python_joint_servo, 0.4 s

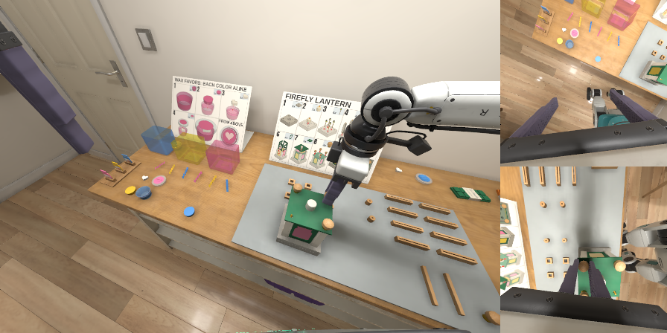R joints 114 52 -113 117 -79 81 2, 399 -226 167, 0 0 -100, -85 52 0, 24. L joints 155 57 -118 108 -50 108 -121, 331 290 403, 0 0 -100, 18 -98 0, 128. Torso joints 373. Base. Camera 151 -3 543, 70 -3 -72, -4 -100 0
right.servo_j([1.988, 0.914, -1.972, 2.046, -1.374, 1.406, 0.040])
right.gripper.move(0.024)
left.servo_j([2.713, 0.999, -2.060, 1.892, -0.864, 1.879, -2.105])
left.gripper.move(0.128)
torso.move(0.373)
base.move(0.000, 0.000, 0.000)

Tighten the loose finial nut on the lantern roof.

right.servo_j([2.037, 0.902, -2.035, 2.051, -1.361, 1.365, 0.918])
right.gripper.move(0.016)
left.servo_j([2.712, 1.000, -2.061, 1.893, -0.865, 1.878, -2.105])
